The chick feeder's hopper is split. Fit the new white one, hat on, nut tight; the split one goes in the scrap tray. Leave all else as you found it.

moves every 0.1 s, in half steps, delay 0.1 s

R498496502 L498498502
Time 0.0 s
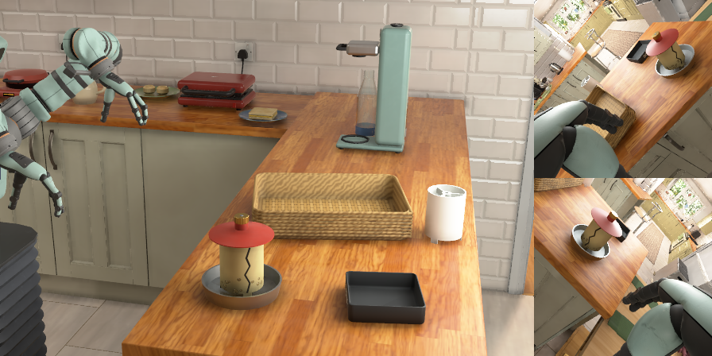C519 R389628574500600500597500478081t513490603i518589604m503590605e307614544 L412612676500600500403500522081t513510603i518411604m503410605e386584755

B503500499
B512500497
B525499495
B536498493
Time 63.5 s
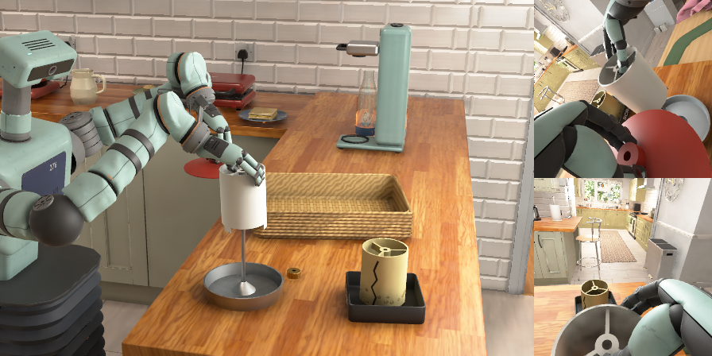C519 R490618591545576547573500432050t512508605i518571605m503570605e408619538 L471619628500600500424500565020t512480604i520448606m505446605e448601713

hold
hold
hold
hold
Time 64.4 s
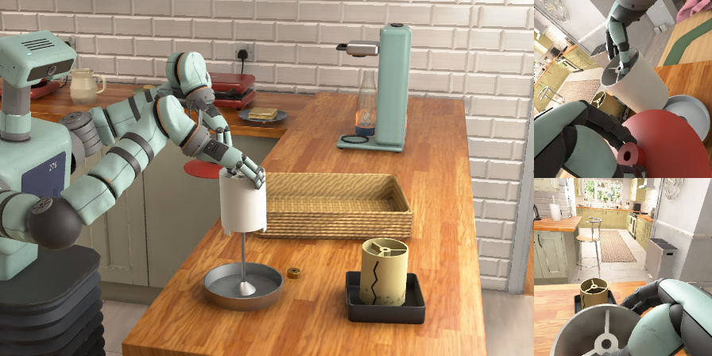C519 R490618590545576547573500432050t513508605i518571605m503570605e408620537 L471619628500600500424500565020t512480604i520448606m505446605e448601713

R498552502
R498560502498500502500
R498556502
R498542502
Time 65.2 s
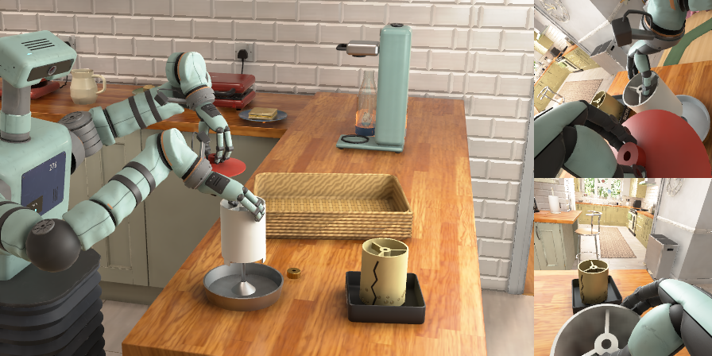C519 R490636591543578546573500432050t513508605i518571605m503570605e407630535 L471619628500600500424500565020t512480604i520448606m505446605e448601713

R498550500
R498554500
R496550501
R496536501
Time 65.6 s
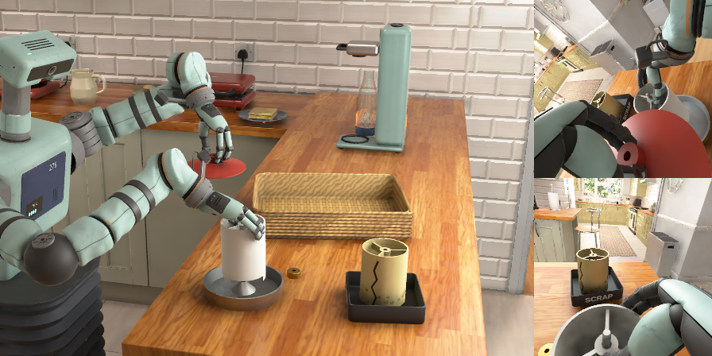C519 R490647591543578546573500432050t513508605i518571605m503570605e405637534 L471619628500600500424500565020t512480604i520448606m505446605e448601713

R496522501t501516498i500490499m500495499
R496508501t500506500i500496500m500498500
Rt500499500i500501500m500501500
Rt500499500i500501500m500501500
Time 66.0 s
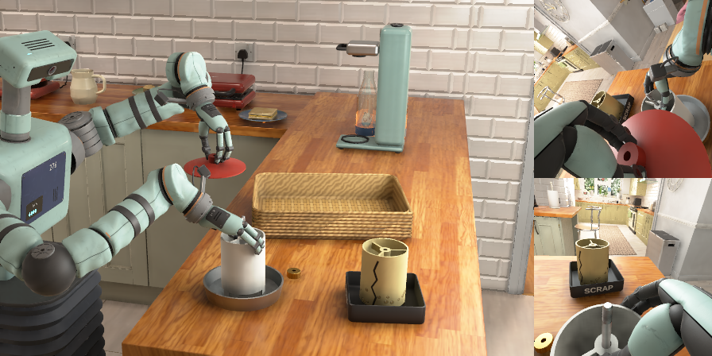C519 R490653591543578546573500432051t513508605i518571605m503571605e404641534 L471619628500600500424500564020t512480604i520448606m505446605e448601713

Rt500498500i500502500m500502500
Rt500498500i500502500m500502500
Rt500495500i500505500m500506500
Rt500491500i500508500m500509500
Rt500493500
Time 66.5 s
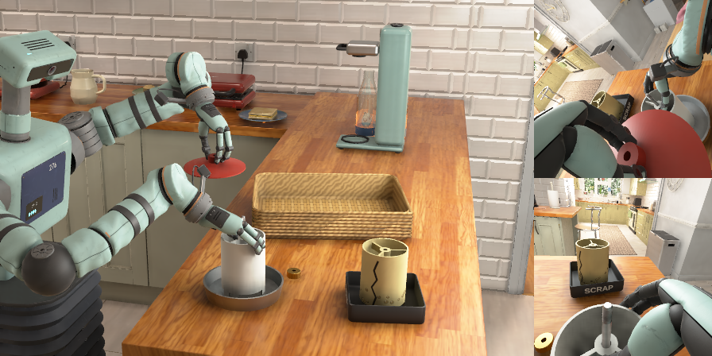C519 R489653591543578546573500432058t513504605i518575605m503574605e404641534 L471619628500600500424500565020t512480604i520448606m505446605e448601713

Ri499504500m501504500
R498494500
R498480500
R498462500t500497500i500503500m500504500
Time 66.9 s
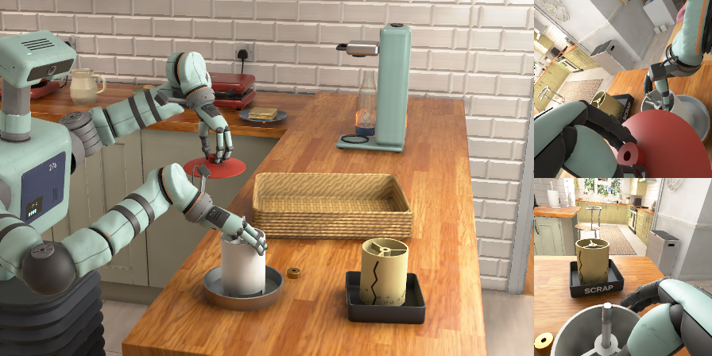C519 R490653591543578546573500432072t513497605i518582605m503581606e404641534 L471619628500600500424500565020t512480604i520448606m505446605e448601713

R496454499498500500500t500491498i500508498m500509499
R488456490t500487495i500513495m500514496
R466466468t500487494i500512494m500513495
R450478450
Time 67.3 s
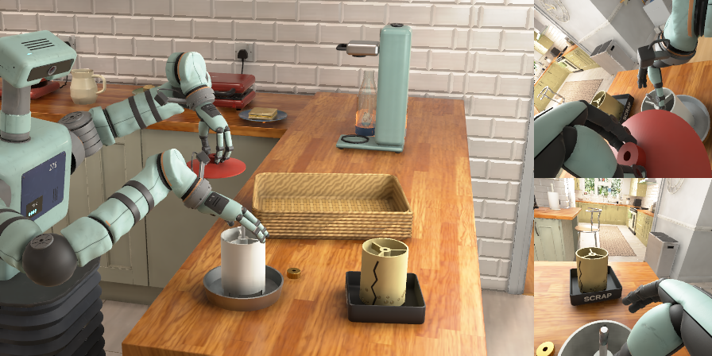C519 R489645589543578546573500432081t513490603i518590603m503590604e405636533 L471619628500600500424500565020t512480604i520448606m505446605e448601713

R463488462i500504498
hold
hold
hold
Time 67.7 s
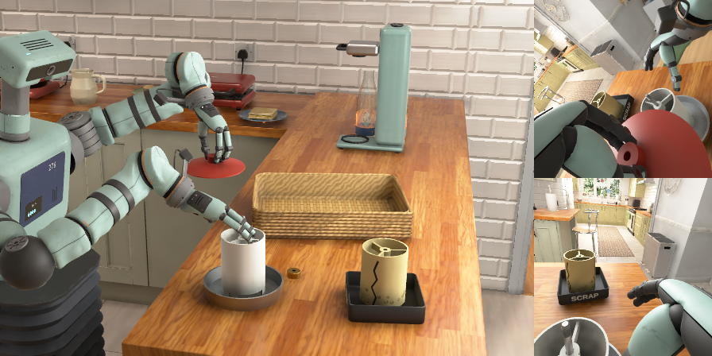C519 R482642582543578546573500432081t513481599i518598599m503598601e398634527 L470619627500600500424500565020t512480604i520448606m505446605e448601713

hold
hold
R478524492505492495500 L512504467500508500500
R464554482508484490500 L530514433498514500500
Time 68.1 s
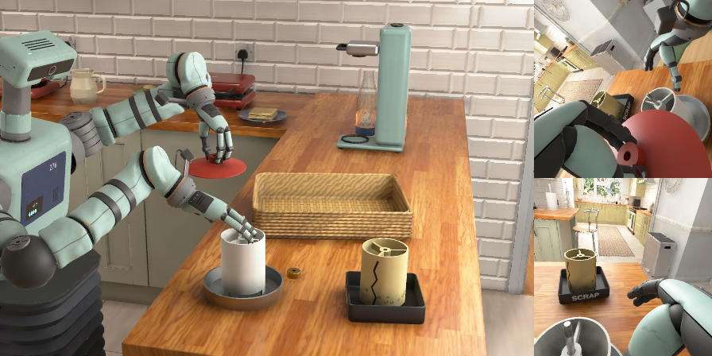C519 R482642582543578546573500432081t513481599i518598599m503598601e398634527 L471619628500600500424500564020t512480604i520448606m505446605e448601713

R474576478510478486500 L536520418498516500500
R489588482513474481500 L536518420498518498500
R500586490513476481500 L537518422496518499500
R508570497510480486500 L537518426496516499500
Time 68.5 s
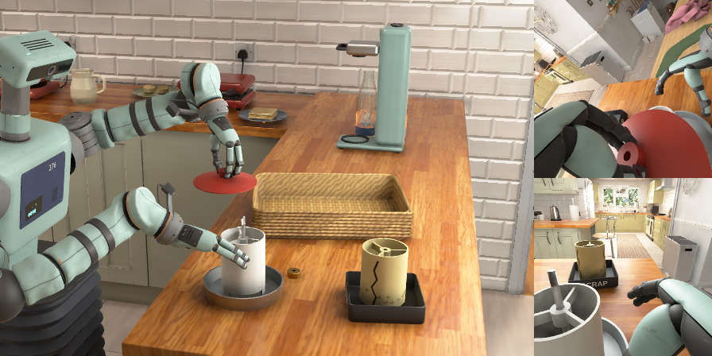C519 R477658579542570558583497444081t513481598i518598599m503598601e384649520 L478624612499600499432500573020t512480604i520448606m505446605e451607698

R507538503505488493500 L534520431496516499500
R501508504 L530524440496514499500
L517528462498510498500
L506528487
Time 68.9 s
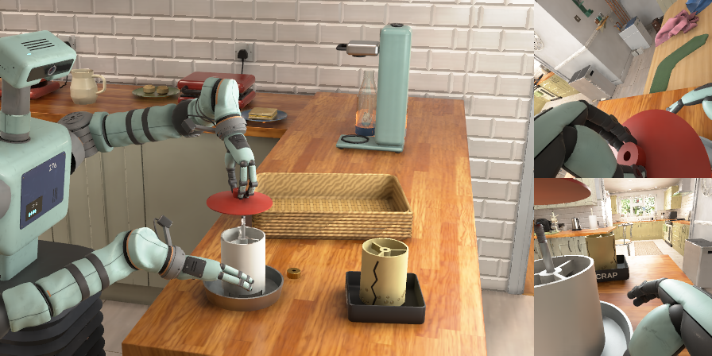C519 R479668578540564565588493452081t513481598i518598599m503598601e380656520 L486629596498600497441501581020t512480604i520448606m505446605e451612681

L500524500
L497522505
L497518505
L498516502
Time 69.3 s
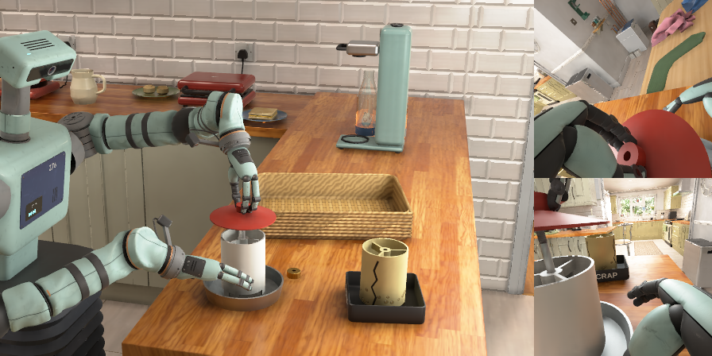C519 R478668579541564565587493452081t513481598i518598599m503598601e380656520 L487635594498600497443501582020t512480604i520448606m505446605e451616680

L498516502
L498518502
L496520503
L496520503
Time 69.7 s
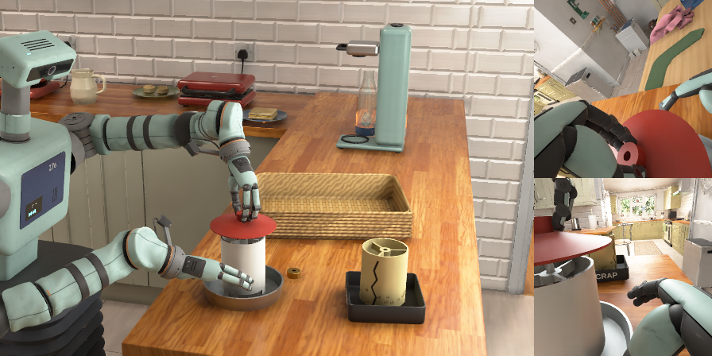C519 R478668578541564565587493452081t513481598i518598599m503598601e380656520 L487640594498600497443501582020t512480604i520448606m505446605e452619681

L499516504
L499514504
hold
hold
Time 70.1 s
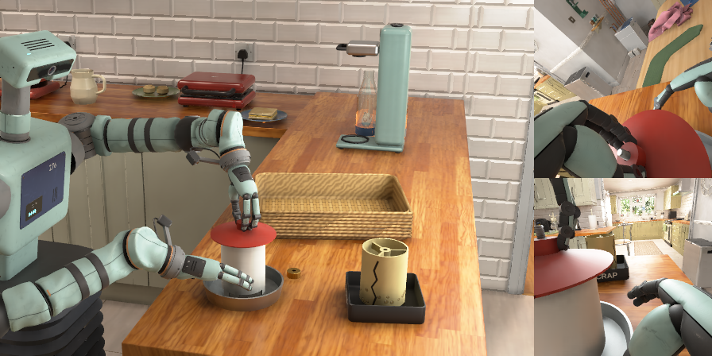C519 R478668578541564565587493452081t513481598i518598599m503598601e380656520 L487645594498600497443501582020t512480604i520448606m505446605e452622682

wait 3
R499496504
R499496506
hold
hold
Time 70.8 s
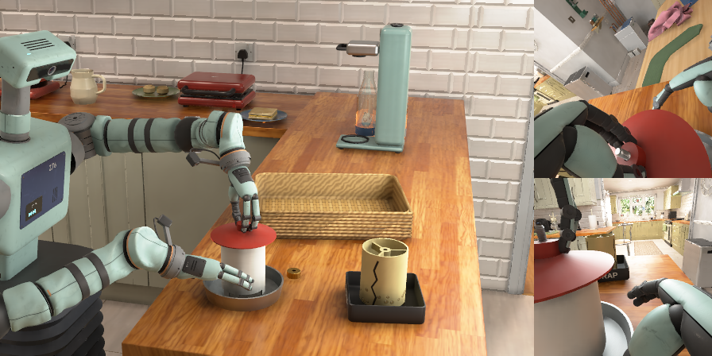C519 R479668579541564565587494452081t513481598i518598599m503598601e380656520 L487645594498600497443502582020t512480604i520448606m505446605e452622682

hold
Lt501492499i500505499m500503499
Lt501500500i500501500m500501500
Lt500501500i500499500m500499500
Lt500501500i499498500m500498500
Lt500501500i499498500m500497500
Lt500502500i499497500m500497500
Lt500505500i500491499m500494500
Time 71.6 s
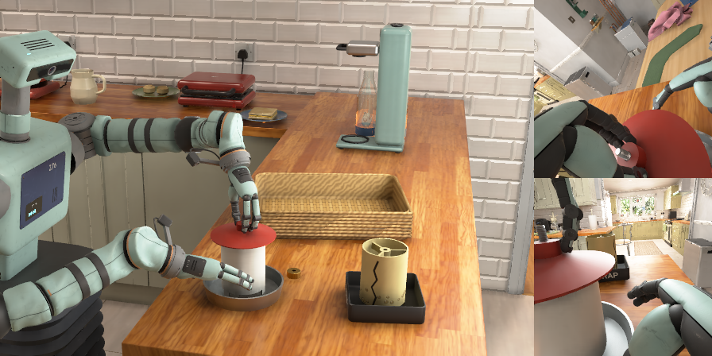C519 R479668579541564565587493452081t513481598i518598599m503598601e380656520 L487645594498600497443502582024t512482605i520446607m505445606e452622682

Lt500504500
Lt501501500i501494499
Lt501498500i501498500
L496488503t501501500i500497500m500496500
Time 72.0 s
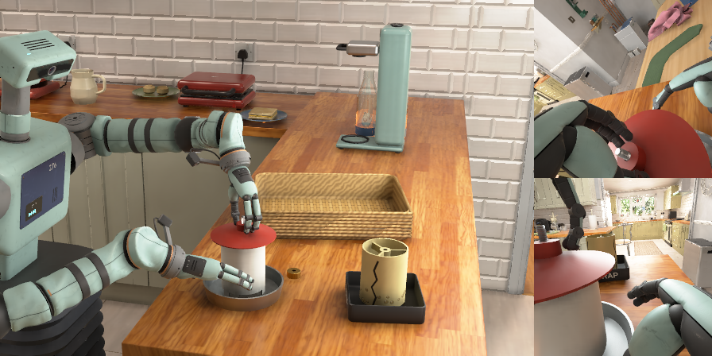C519 R479668579541564565587493452081t513481598i518598599m503598601e380656520 L487645594498600497443501582035t512486605i519438606m505439606e452622682

L496470503i500497500
R505502515 L506456509
R517514538502500498500 L520452519500502498500
R525524548 L541462537500506498500
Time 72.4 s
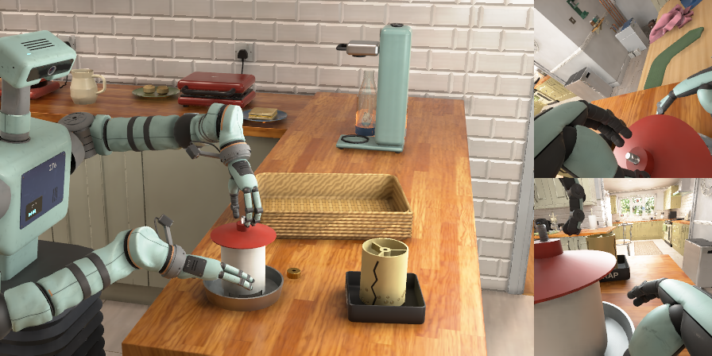C519 R479668580541564565587494452081t513481598i518598599m503598601e381657521 L488639594498600497443501582039t513487605i520435606m505435606e452619681

R522532545 L567482557502508500500
R514534532 L579502565502512500500
R505538515 L577520565502514498500
R499534504 L563546555502512498500
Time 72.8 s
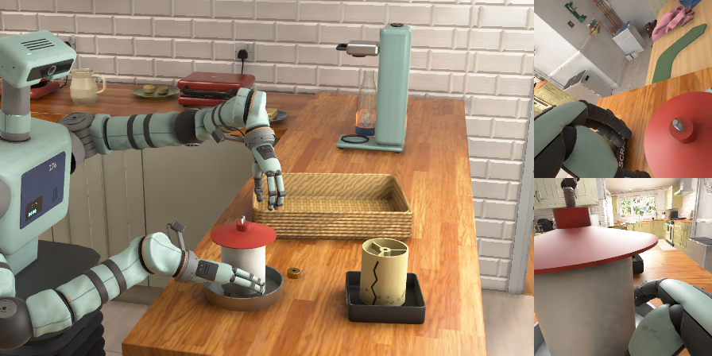C519 R484675589541564565587493452081t513481598i518598599m503598601e386664528 L502636604498600498448501586040t513487605i520434606m505435606e452617682

R498526500 L544574541502512498500
R498518500m499501499 L527592526502512498500
L517602513502510498500
Rt496500500 L509598506502508498500
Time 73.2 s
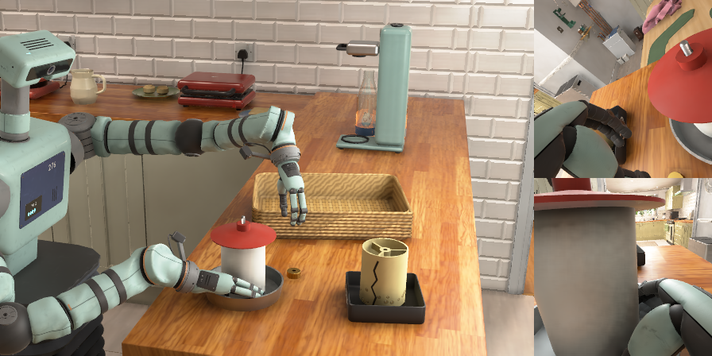C519 R484681589541563565588492452081t516480598i518598599m507598601e385668529 L512651614499600499457501590040t513487605i520434606m505435606e453626683

Rt494500500 L507584505502508498500
Rt493500500 L505556503502506500500
Rt492500500m495502500 L500524502
Rt491500499m494502499
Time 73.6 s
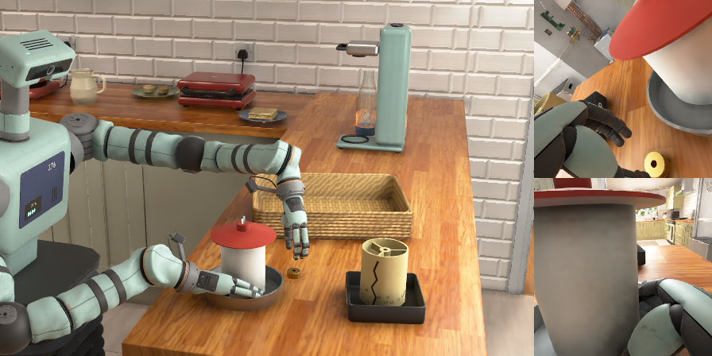C519 R484681589541564565588493453081t517480599i518598599m507598600e385667529 L514669615500600500463500593040t513487605i520434606m505435606e452635683

R500510500500502500500
Rt490500499m493502499
Rt491500499
Rm492502499
Rt490500499
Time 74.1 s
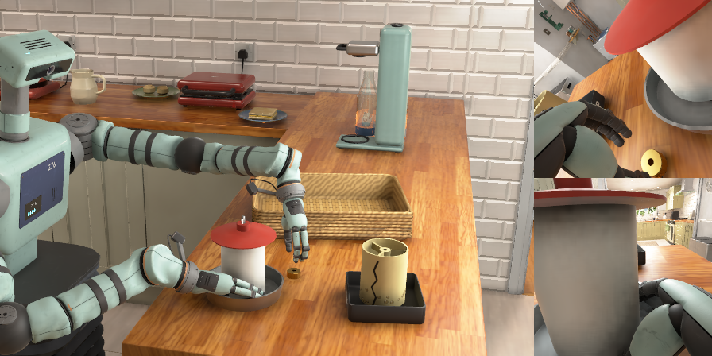C519 R484681589541564566588492453081t516481598i518598599m507598600e385668529 L514670615500600500463500593040t513487605i520434606m505435606e452636683

Rt490499500m491502500 L500498498
hold
Rm490502500
Rt490499499m490502499 L500498500
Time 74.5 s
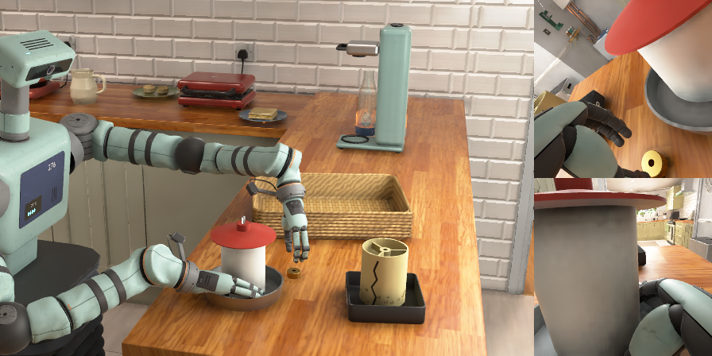C519 R484681589541563566588492453081t516481599i518598599m506598600e385668529 L514670615500600500463500593040t513487605i520434606m505435606e452636682

Rt488500498
Rm490502499 L500502500t500499500i500502500m500501500
Rt489499498m490502499 L498520498
R502512498m490502499 L498538498
Rt490499499m490502499 L500540498
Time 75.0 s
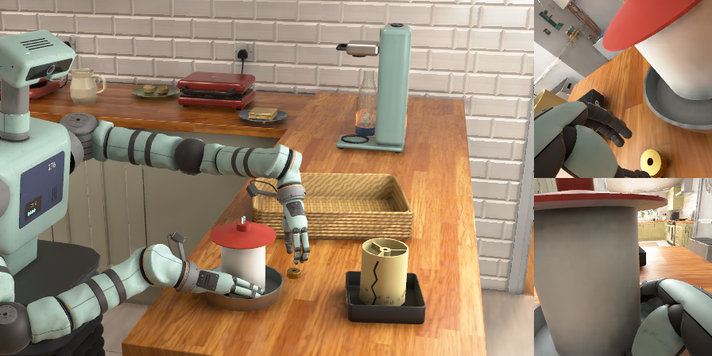C519 R484680590541563566588492453081t515481598i518598599m505599600e386668529 L514672615500600500462500593038t513486605i520436606m505435606e452637682

Rt493498500m493501500 L500536498
Rt497498500i500499500m498500500 L500526498
Rt498499500m499500500 L500514500
L500506502
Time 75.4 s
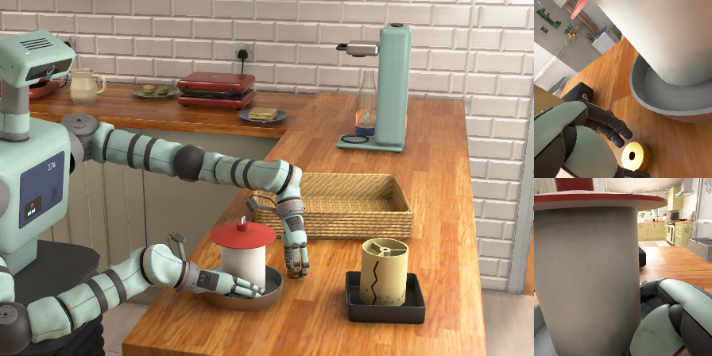C519 R484680590541563565588492452081t515480598i518598599m505598600e386668530 L514680614500600500463500593038t513486605i520436606m505435606e451641682

R500510500
hold
L498498500t500497500i500504500m500504500
Lt500495500i500506500m500506500
Lt500495500i500506500m500506500
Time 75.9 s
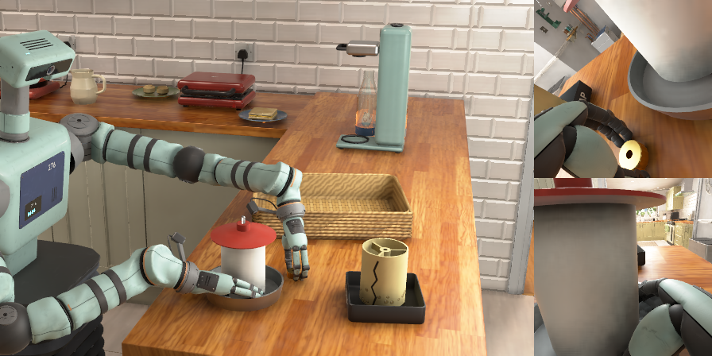C519 R484681589541564565588492453081t518480598i518597599m507597600e385668529 L515681614500600500463500593036t513486605i520437606m505436606e451641682

Lt500495500i500506500m500506500
Lt500495500i500506500m500506500
Lt499500500i500501500m500506500
Lt500496499i500503499m500502499
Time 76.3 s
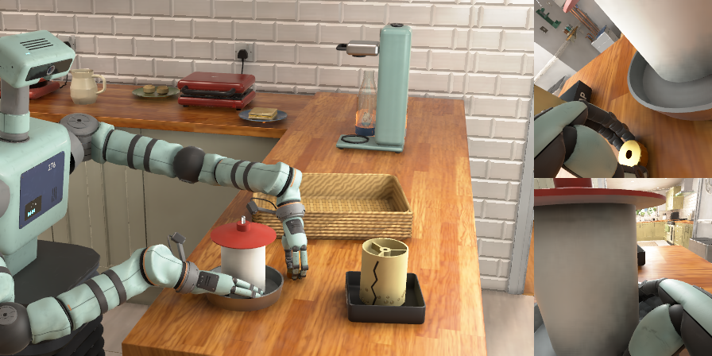C519 R484681589541564565588492453081t518480598i518597599m507597600e385668529 L515681614500600500463500593025t513481605i520443606m505443606e451641682

Lt500490498i499505499m500503498
Lt501487497i499505499m500503498
Lm500504498
Lt501488497i499507498m500505498
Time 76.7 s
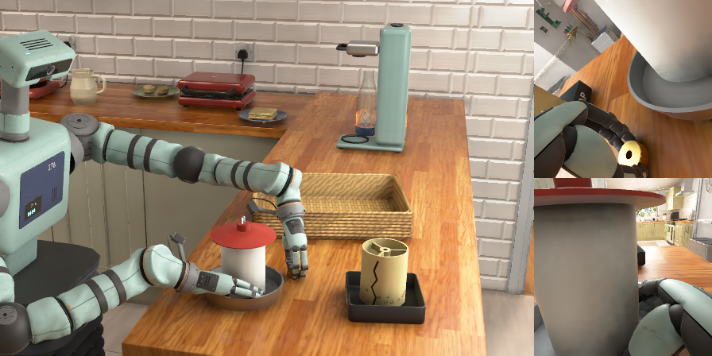C519 R484681589541564565588492453081t518480598i518597599m507597600e385668529 L515681614500600500463500593024t513480605i520444606m505444606e451641682

L498490502
L498478502500498500500
L498456500498490500500
L495432497498482500500e507466517
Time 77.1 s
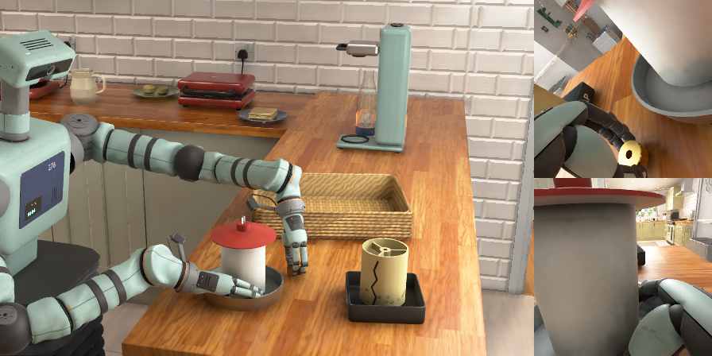C519 R484681589541564565588492452081t518480598i518597599m507597600e385668529 L514678614500600500461500592023t513480604i520444606m505444605e452641682

L493410495500474500500t501487497m500506498
L493396497500470500500t501486497i499508498
L493392497500470500500t502484496m499507497
L491394496500468500500
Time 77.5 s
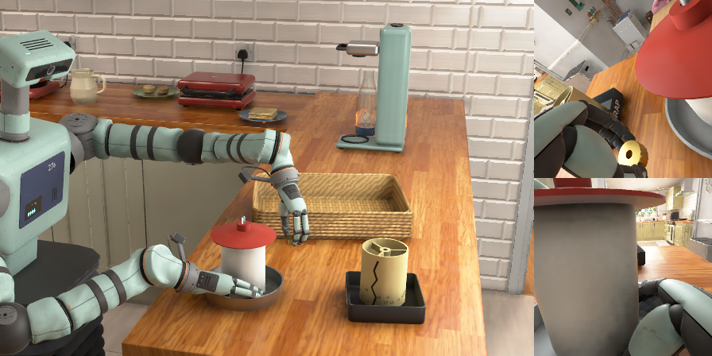C519 R484681589541564565588492452081t518480598i518597599m507597600e385668529 L513658613500600500443501582023t513480605i520444606m506445605e453631686

L484398491500466500500i499509498m500507498
L477404484500466502500
L460422473500464502500
L444442460500462500500
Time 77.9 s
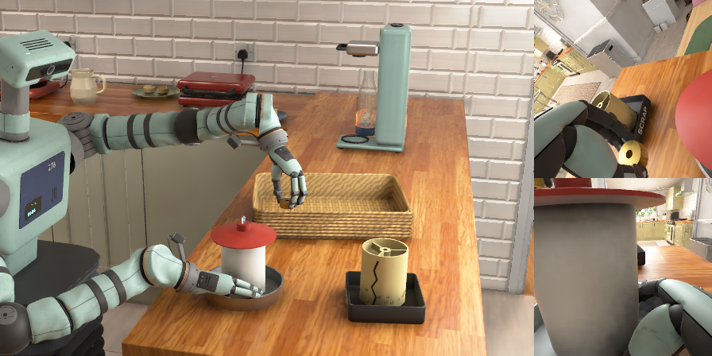C519 R484681589541564565588492452081t518480598i518597599m507597600e385668529 L509636610500600500424500565023t513480604i521444606m506445606e452618684

L431464448500464500500
L422482441500466500500e481464463
L427492446500470500500
L439494456500476500500
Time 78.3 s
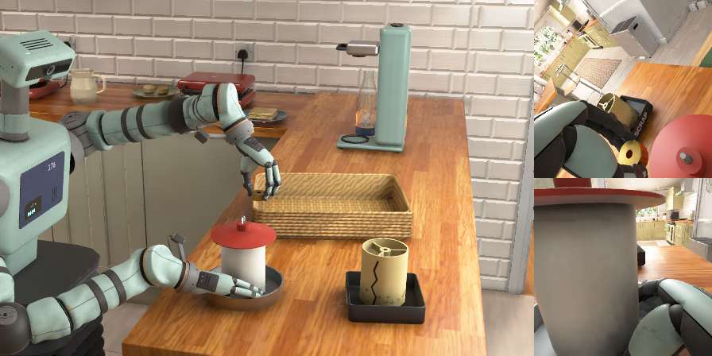C519 R484681589541564565588492453081t518480598i518597599m507597600e385668529 L496630600501600500411500545023t513480604i521444606m506445606e449608677

L465496476498486502500
hold
hold
L500498502500500500500
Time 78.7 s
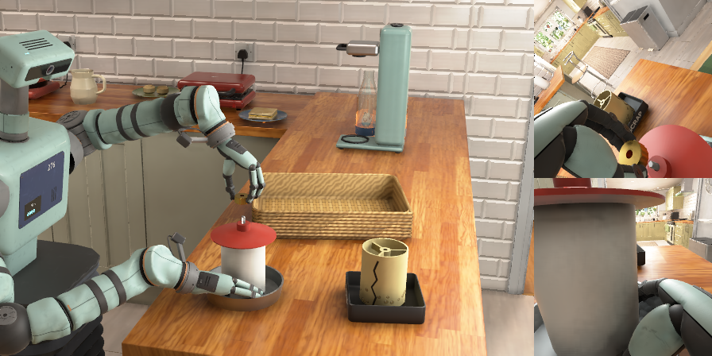C519 R484681589541564565588492452081t518480598i518597599m508598600e386668530 L487629594500600500406500534023t513480604i521444606m506445606e446605672

L500498502
L500500502
L500508502498500500500
L500518502498500498500
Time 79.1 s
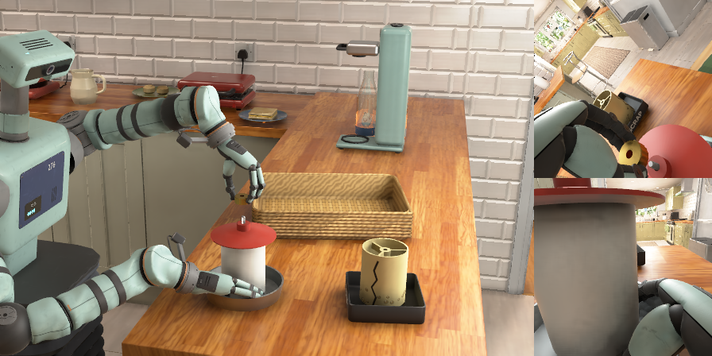C519 R484681589541564565588492452081t518480598i518597599m508598600e385668529 L487630594500600500406500534023t513480604i521444606m506445606e446605672

L501526504496500499500
L503530504496500499500
L503522504
L500514502
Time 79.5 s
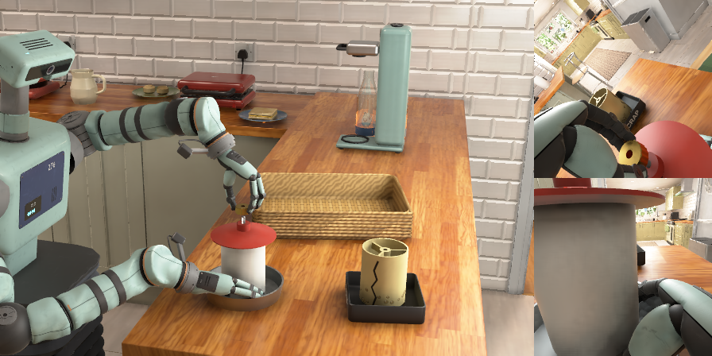C519 R484681589541564565588492452081t518480598i518597599m508598600e385668529 L487636594501600497406502534023t513480604i521444606m506445606e448609675

L500510502
L500510502
L500508502
L498508502
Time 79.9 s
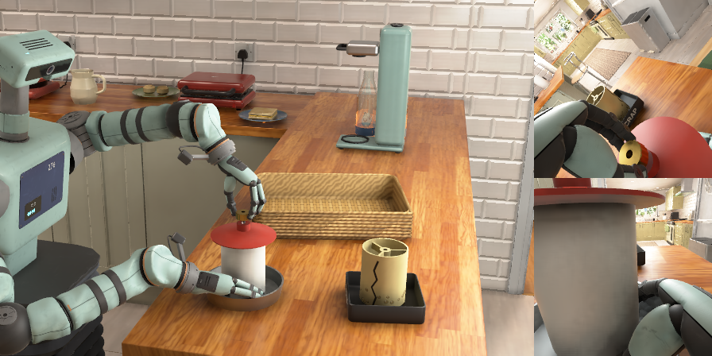C519 R484681589541564565588492452081t518480598i518597599m508598600e385668529 L488638594501600497406502534023t513480604i521444606m506445606e449610675

hold
L500500500
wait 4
Lt501492499i499505499m500504499
Lt501500500i500501500m500501500
Lt500501500i500499500m500499500
Lt500501500i500498500m500498500
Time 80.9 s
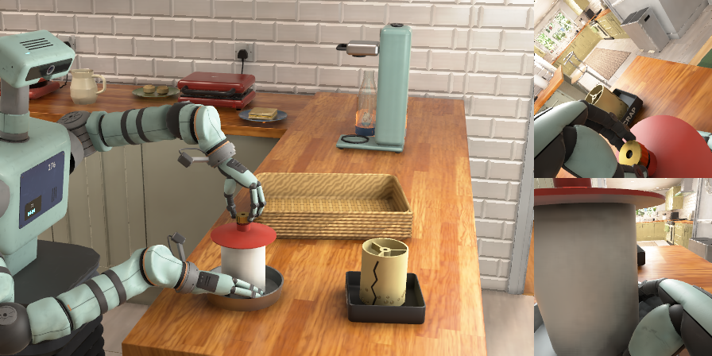C519 R484681589541564565588492452081t518480598i518597599m508598600e385668529 L488639594501600497406502534025t513482605i521443606m506444606e449611675

Lt500502500i500498500m500498500
Lt500502500i500497500m500497500
Lt500506499i500493499m500493499
Lt500503500i499494499m500494499
Lt500501500i499497499m500497499
hold
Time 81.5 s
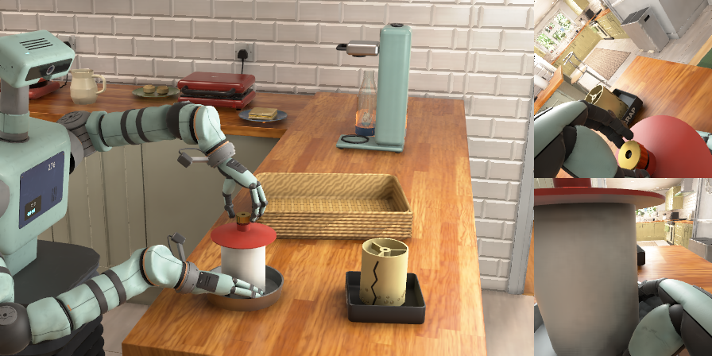C519 R484681589541564565588492452081t518480598i518597599m508598600e385668529 L487639594501600497406502534036t513486604i521437606m506437605e449611675

L498500502499500496500t500504500i500496500m500496500
L494502503500500488500
L492504503499500482500
L493504505496500480500
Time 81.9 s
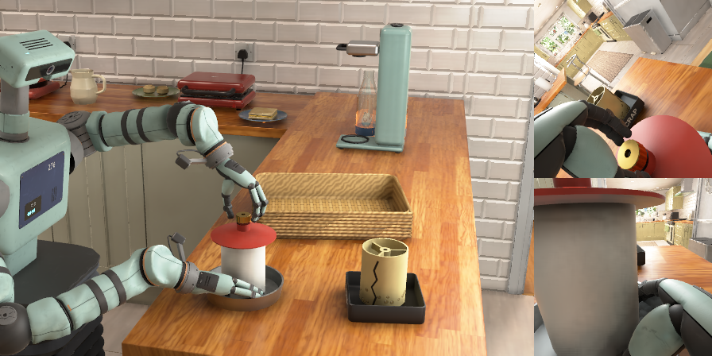C519 R484681589541564565588492452081t518480598i518597599m508598600e385668529 L487640594506600497406506534042t513488605i520433605m506434605e449611676

L491502506495500485500
L487500506
L483500497
L478498482
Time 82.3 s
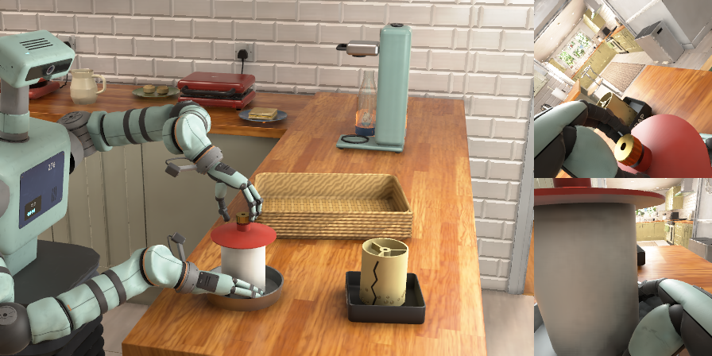C519 R484681589541564565588492452081t518480598i518597599m508598600e385668529 L485641595517598494407518534045t513490605i520432605m506432605e450612680

L473498474m500501500
L470498481m500505499
L471498497
L476498515m499506499
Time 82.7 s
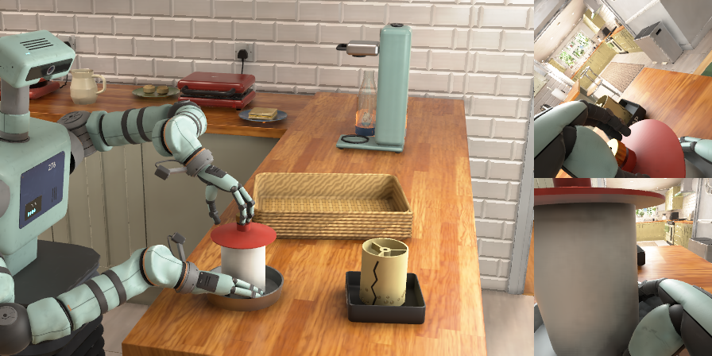C519 R484681589541564565588492452081t518480598i518597599m508597600e385668530 L480641591517598494407517534047t513490604i520432605m506428606e449611676

L487498531m499506499
L497498541
L511500549
L525502548
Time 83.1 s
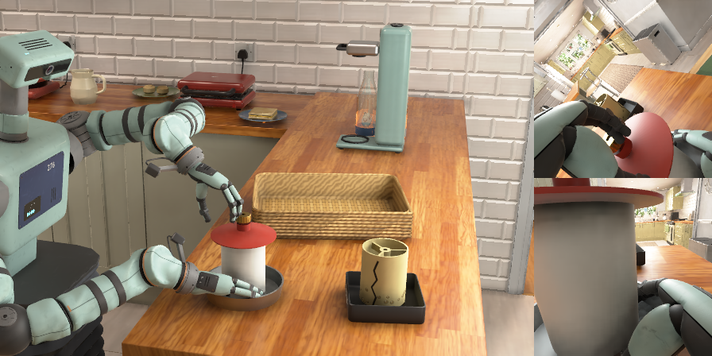C519 R484681589541563565588492452081t519480598i518597599m508598600e386668530 L476641594517598494408518535045t513490604i520432605m508433605e450610681

L533502535m498496502
L536502520i499494500m499496501
L533504502i500490501m500497501
L526504485i501488501m501498500
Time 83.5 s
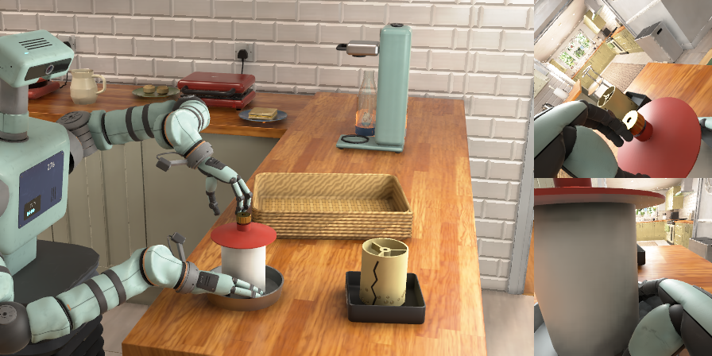C519 R484681589541564565588492452081t518481598i518597599m507598600e386668530 L481640603517598494408518534040t513490605i519440605m505434605e452611688

L515502471i502488501
L505500460i502491500
L492498455
L481498461i501500499
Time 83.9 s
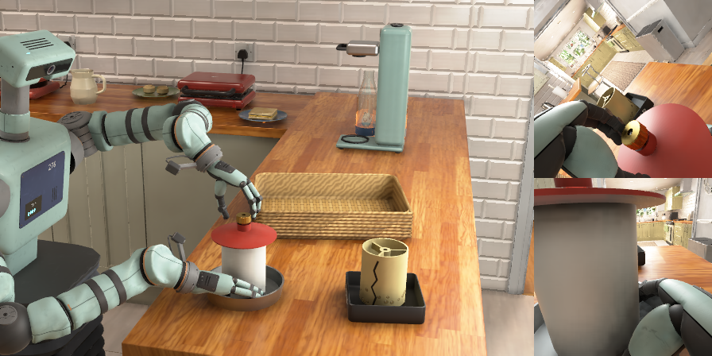C519 R484681589542564565587492452081t518480598i518597599m507598600e385668530 L485641598516599494407517533048t513490605i520426606m506432605e451612682

L474498470i500504500
L468498481i500505500
L469498498i500505500m500507499
L476498515m499507499
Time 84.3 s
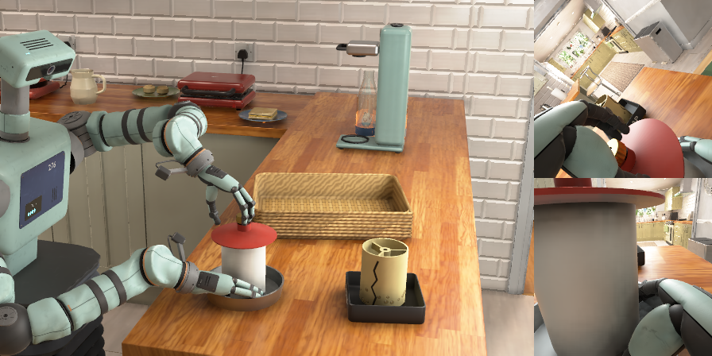C519 R484681589542564565587492452081t518480598i518597599m508598600e385668530 L480641591516598494407517534049t513490604i520429605m506427606e449611676

L487498529m499506499
L499498541
L513500546
L523502547m498498501
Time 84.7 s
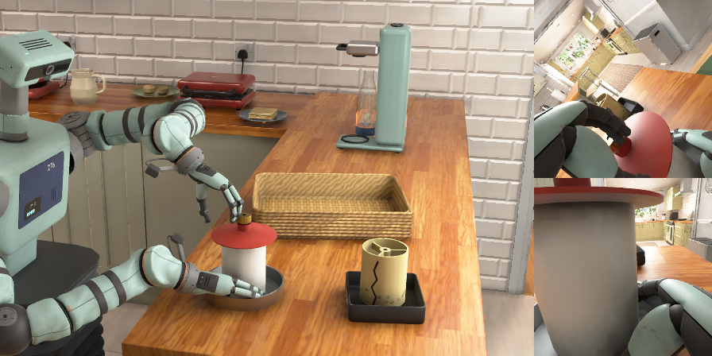C519 R484681589542563565587492452081t519481598i518597599m508598600e386668530 L476641595517598494408518535043t513490604i520432605m507437604e450610681

L531504535m498496502
L537504522i499495501m499496501
L533504504i499491501m500497500
L528502487i500489501m501498500
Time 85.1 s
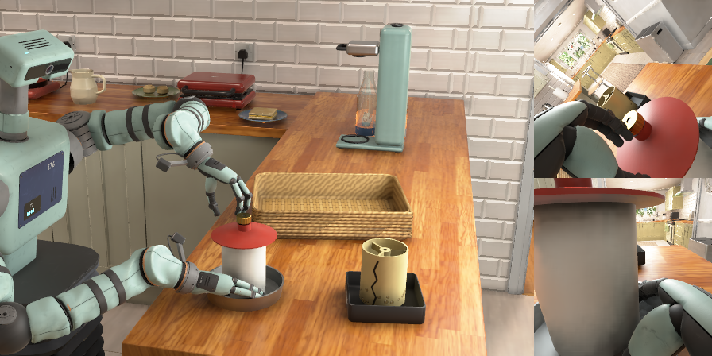C519 R484681589541564565588492452081t519481598i518597599m507599600e386668530 L481641603517598494408518534040t513490605i520440604m505434605e452611688

L517502470i501488501
L503500459i502490500
L490498457
L481498461i502501500
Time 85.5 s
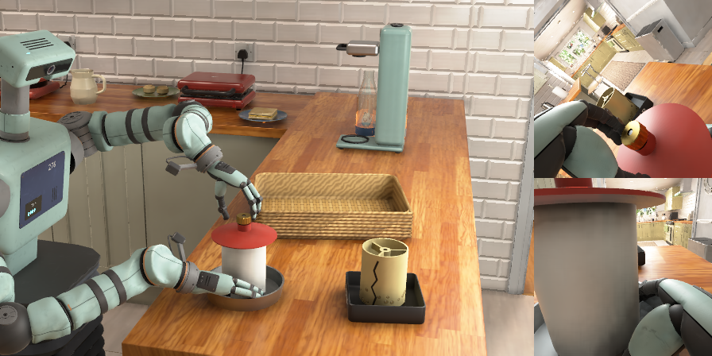C519 R484681589542564565587492452081t518480598i518597599m507598600e385668530 L485641598516599494407517533048t513490605i519426605m505432605e451612682

L474498470i501504500
L470498481i500505500
L471498497i499505500m500508499
L474498515m500508499
